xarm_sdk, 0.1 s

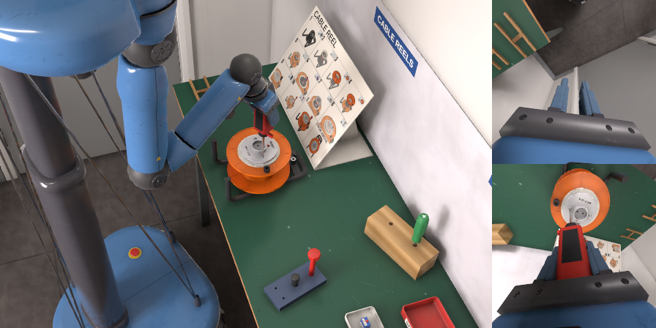R 395 -199 277, 35 6 -94, -19 98 0, 46. L 370 402 207, 13 8 -99, -53 85 0, 24. Base. Camera -368 -1112 1496, 39 51 -77, 80 -61 0
right.set_servo_cartesian([395.5, -198.7, 277.3, -179.9, 20.7, -169.2])
right.set_gripper_position(418)
left.set_servo_cartesian([370.4, 402.2, 206.9, 180.0, 8.9, -147.9])
left.set_gripper_position(216)
base.move(0.0, 0.0, 0.0)

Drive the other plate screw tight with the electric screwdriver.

right.set_servo_cartesian([396.3, -199.3, 275.0, -179.6, 20.8, -169.4])
right.set_gripper_position(329)
left.set_servo_cartesian([371.2, 401.7, 206.8, 179.9, 8.8, -147.9])
base.move(0.0, -0.1, 0.0)
